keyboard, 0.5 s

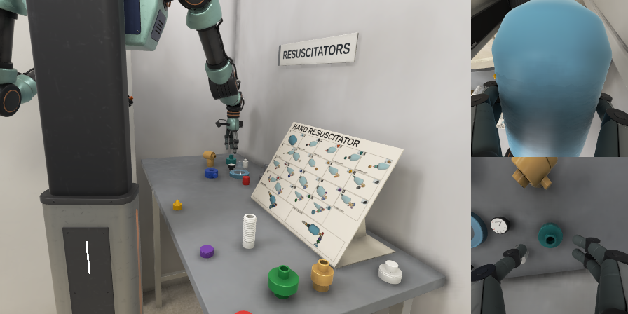R -4 318 1372, 0 100 0, -31 0 95, 68, tips 0 -43 146, 12 42 147, -12 42 146. L -525 163 1135, 57 82 2, -14 7 99, 117, tips 0 67 146, 12 -67 147, -12 -67 147. Base. Camera 396, 1 25 97, 100 -4 0

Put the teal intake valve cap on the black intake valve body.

R> a1 f16 w2 e1 L> x15
